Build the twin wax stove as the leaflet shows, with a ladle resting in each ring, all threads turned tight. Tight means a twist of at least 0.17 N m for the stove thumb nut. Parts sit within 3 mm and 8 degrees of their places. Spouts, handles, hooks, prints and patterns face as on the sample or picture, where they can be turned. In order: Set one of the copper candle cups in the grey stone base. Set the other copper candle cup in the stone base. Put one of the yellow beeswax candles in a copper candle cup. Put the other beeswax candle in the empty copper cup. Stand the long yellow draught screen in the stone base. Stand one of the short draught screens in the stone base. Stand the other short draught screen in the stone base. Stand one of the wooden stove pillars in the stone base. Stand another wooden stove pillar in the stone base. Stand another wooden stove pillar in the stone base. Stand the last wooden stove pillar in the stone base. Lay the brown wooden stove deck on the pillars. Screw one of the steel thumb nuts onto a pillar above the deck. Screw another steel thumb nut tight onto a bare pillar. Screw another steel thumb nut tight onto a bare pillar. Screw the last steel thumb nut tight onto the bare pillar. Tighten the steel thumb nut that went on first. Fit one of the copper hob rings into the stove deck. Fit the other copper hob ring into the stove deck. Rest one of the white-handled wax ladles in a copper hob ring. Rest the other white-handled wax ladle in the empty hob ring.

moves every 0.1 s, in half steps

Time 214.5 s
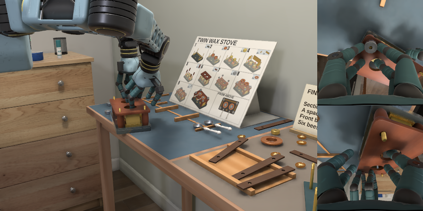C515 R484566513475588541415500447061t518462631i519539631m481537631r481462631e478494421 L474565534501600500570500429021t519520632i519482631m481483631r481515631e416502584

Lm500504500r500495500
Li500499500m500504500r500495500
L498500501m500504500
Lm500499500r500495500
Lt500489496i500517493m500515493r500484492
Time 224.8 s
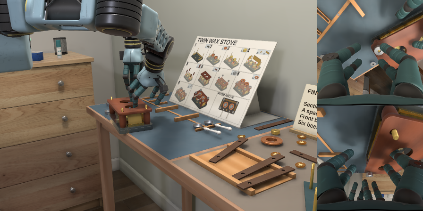C515 R487566518474588541415500447066t518462631i519544631m481537631r481462631e480494426 L477558543500600500485500401035t519526631i519475631m481475631r481525631e414497587

R528498513i500493500
R529498515i500491500 L499500502
R528500513i500492500
R528498513i500491500
R526498512i500491500
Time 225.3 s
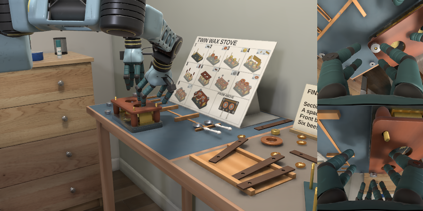C515 R494566521474588541415499447063t518462631i519541631m481537631r481462631e482495430 L477558544500600500487500401035t519526631i519475631m481475631r481525631e414497587

R524498512i500490500
R519500509
R512500507i500491500
R501496502
R489490497
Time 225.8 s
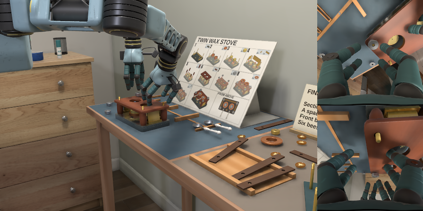C515 R497566522475588541415500447058t518462631i519536631m481537631r481462631e483496432 L477558544500600500487500401035t519526631i519475631m481475631r481525631e414497587

R481476492
R479458491i500496499
R471452485i500502499
R459462476500502500500i500505500
R451478469500504500500i500506500
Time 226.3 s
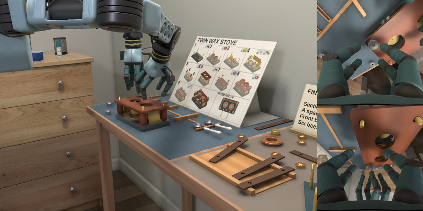C515 R492559519475588541415500448056t518462631i519534631m481537631r481462631e481493427 L477558544500600500487499401035t519526631i519475631m481475631r481525631e414497587

R453488471
R466494480i500503500
R481496491
hold
hold
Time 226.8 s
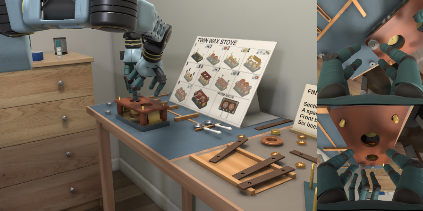C515 R486558516476588541414500449060t518462631i519538631m481537631r481462631e478493421 L477558544500600500487499401035t519526631i519475631m481475631r481525631e414497587

hold
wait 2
R497498495500494500500 L493506498502506499500
R498498492500488500500 L491512496501512498500
R500512492500488500500e502500508 L488522493501514498500
R499526496e504500509 L488528495499514498500
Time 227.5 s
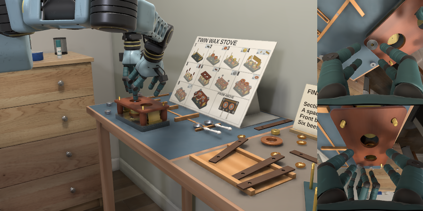C515 R486558515474588540417500445060t518462631i519538631m481537631r481462631e478493421 L476560543500600500482500402035t519526631i519475631m481475631r481525631e414498588

R499532498e507506511 L491532496500510500500
R498528501 L494528500
R496522501 L496518499
R497520503
R495524503
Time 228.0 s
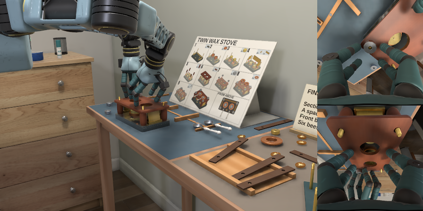C515 R487563515473588540417500444060t518461631i519538630m481537631r481462631e479493423 L475565542500600500478500402035t519526631i519475631m481475631r481525631e414500587

R495530503t500501501i500500501 L499502502
R495532503
Ri500500502
R495530503501498502500
Rt501501501
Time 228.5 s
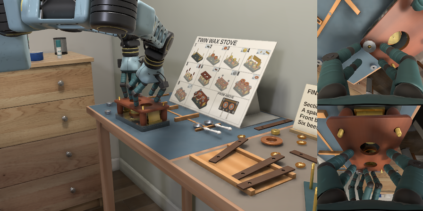C515 R487563515474588539417500445060t518462631i519538630m481537631r481462631e479494424 L475565542500600500478500402035t519526631i519475631m481475631r481525631e414500587

Ri500500502 Lt499500500
Ri500500503
Ri500499503
L505504503500498500500
Ri500499503 L507504504t500495500i500504500m500505500r500496500
Rt501501501 L507504502501498502500
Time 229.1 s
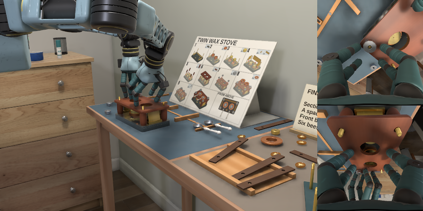C515 R487563515474589539417500444060t518462631i519538631m481537631r481462631e480493424 L475565542500600500478500402035t518526631i519475631m481475631r481525631e414501587

Rt501501502 Li500504500r500496500
Lt501495500i500504500m500505500r500496500
Li500504500m500505500r500496500
Lt501495500i500504500m500505500r500496500
Lt500494500i500499500m500505500r500496500
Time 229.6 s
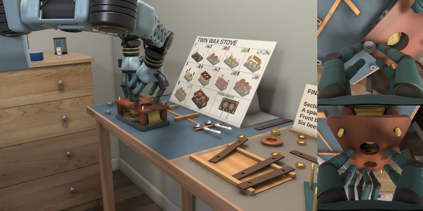C515 R487563515474589539417500444060t518461632i519538631m481537631r481462631e480493424 L475565542500600500478500402026t518522632i519480631m481483631r481519631e414501587

R495534503t501502500 Li500499500m500505500r500496500
Ri500500502 Lt500499499m500505500r500496500
Lm500505500r500496500
Lm500505500r500496500
L503504503m500505500r500496500
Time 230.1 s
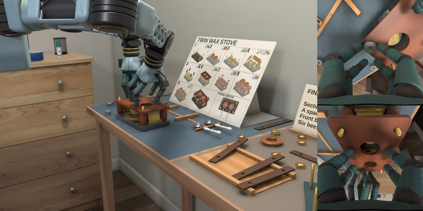C515 R487563515474589538417500444060t518462631i519538631m481537631r481462631e480493424 L475565542500600500479500402025t518520631i519479631m481489631r481515631e414501587

Lm500505500r500501500
Lm500505500r500501500
Lt500494499i500510497m500509496r500491497
Lt500482493i500528488m500524485r500473487
Lt500471485i500541474m500535470r500461472
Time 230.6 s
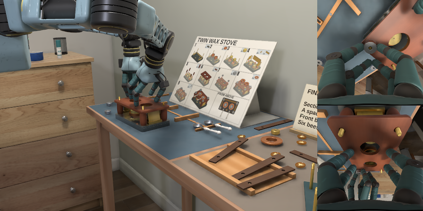C515 R487563515474589538417500444060t518462631i519538631m481537631r481462631e480493424 L476565543500600500479500402020t518518630i519483630m481498629r481510629e414501586

Rt502502500 Lt500471484i500541472m500534469r500462470
L503502503500504500500t500471484i500541471m500534469
L503502503500512500500i500541472
Rt501502500 L503502505500524500500
L504502507500534500500
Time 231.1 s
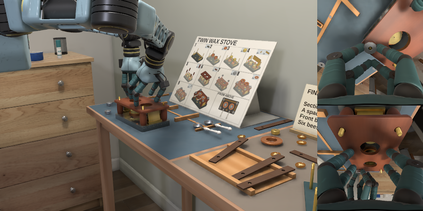C515 R487563515473589538418500443060t519462631i519538631m481537631r481462631e480493424 L476565543500600501473500404017t518517629i519484630m481499628r481508629e414501587

L504502509500542500500
L504502509500544500500
L506502509500546500500
L506502509498546501500
Rt501502501i500499501 L506502509498544501500
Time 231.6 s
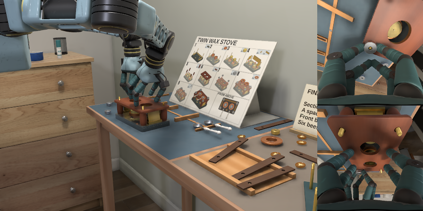C515 R487563515473588538418499443060t519462631i519538631m481537631r481462631e480494424 L476565544500600500443500418017t519517629i519484630m481499628r481508629e414500587

L506502507501538502500
L506502507501528502500
hold
hold
hold
